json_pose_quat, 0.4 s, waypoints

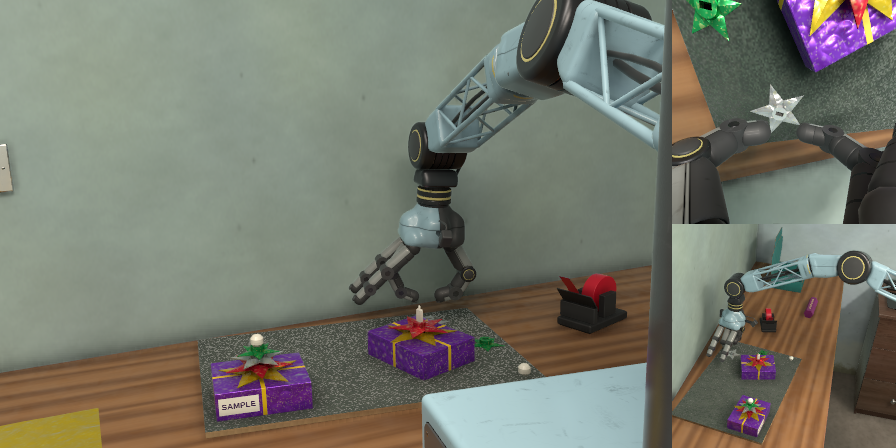R 980 -43 54, 2 8 -100, 13 99 9, 27, tips 0 -26 158, 30 125 157, 0 24 161, -30 125 157. Camera -253 371 509, 95 -20 -23, -21 -98 -5
{"arm": {"position": [0.980, -0.043, 0.054], "rotation": [0.007, 0.066, 0.997, 0.042], "gripper": 0.027, "thumb": [0.000, -0.026, 0.158], "index": [0.030, 0.125, 0.157], "middle": [0.000, 0.024, 0.161], "ring": [-0.030, 0.125, 0.157]}}

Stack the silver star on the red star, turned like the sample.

{"arm": {"position": [0.980, -0.044, 0.016], "rotation": [0.008, 0.067, 0.997, 0.043], "middle": [0.000, 0.024, 0.160]}}
